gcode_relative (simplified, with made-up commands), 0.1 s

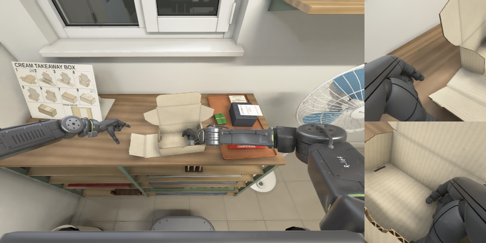R 488 -18 784, -12 36 -93, 95 30 0, 45, tips 15 0 104, 12 80 105, 5 36 62, -8 34 55, -18 33 50. L 485 270 862, -9 -43 -90, -93 36 -8, 53, tips 12 6 105, 12 -84 105, 5 -37 63, -8 -34 55, -18 -33 50. Base. Head 0 52. Camera 126 1 1404, 62 0 -78, 0 -100 0

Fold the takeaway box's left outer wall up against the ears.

T1 G91 G1 X0.0 Y0.0 Z0.0 A0.0 B0.0 C0.0 S30.2
T2 G91 G1 X2.1 Y1.3 Z-0.4 A-2.4 B0.3 C3.2 S53.4
